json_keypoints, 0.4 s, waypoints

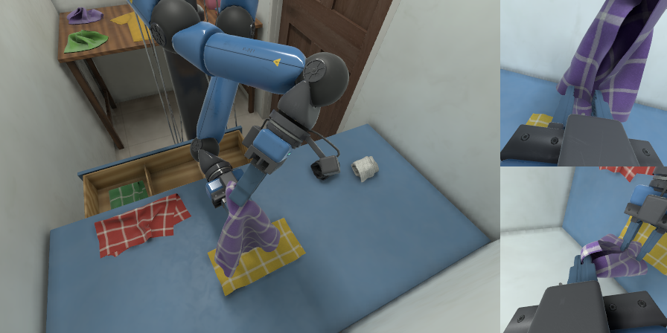R 660 -89 1079, 21 -67 -71, -49 55 -67, 2. L 653 -65 933, 98 13 -14, 13 -99 0, 31. Base. Camera 860 -170 1444, -55 27 -79, 41 91 2
{"right": {"points": [635.4, -8.2, 1163.7, 666.0, -95.2, 1086.1, 655.0, -82.9, 1071.1]}, "left": {"points": [534.6, -80.6, 949.9, 655.8, -90.7, 933.6, 649.3, -40.2, 933.4]}, "base": [0.0, 0.0, 0.000]}

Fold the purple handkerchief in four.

{"right": {"points": [635.5, -8.3, 1163.7, 666.8, -96.1, 1087.1, 654.3, -82.1, 1070.1]}, "left": {"points": [534.2, -80.5, 949.0, 654.5, -84.5, 932.6, 649.6, -46.2, 932.4]}, "base": [0.0, 0.1, 0.000]}
